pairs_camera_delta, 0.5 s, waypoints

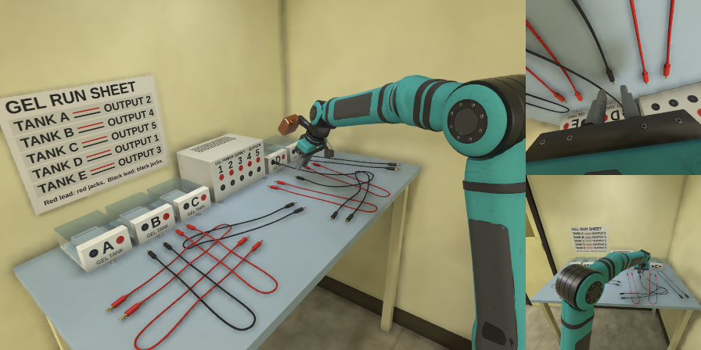R 140 -35 1180, -26 70 67, -72 32 -61, 26. Camera 505, -7 -92 -40

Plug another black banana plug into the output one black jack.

position x=-1 y=+39 z=+23 rotation rx=-0.5 ry=-1.2 rz=-0.9
